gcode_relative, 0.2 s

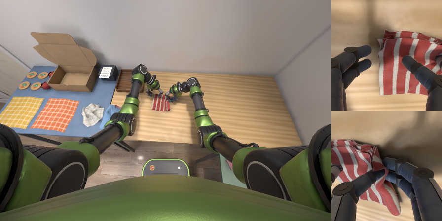R 605 -31 17, -1 35 -94, -19 -92 -34, 0, tips 0 -10 145, 12 2 146, -12 3 146. L 632 79 39, 0 -4 -100, -20 -98 4, 46, tips 0 32 145, 12 -31 147, -12 -31 147. Base. Head 0 63. Camera 98 0 828, 45 0 -89, 0 -100 0

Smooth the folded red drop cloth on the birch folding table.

T1 G91 G1 X-0.4 Y0.3 Z0.4 A1.0 B0.1 C-0.1 S0.0
T2 G91 G1 X0.6 Y-0.9 Z-8.6 A0.3 B0.1 C0.0 S46.0
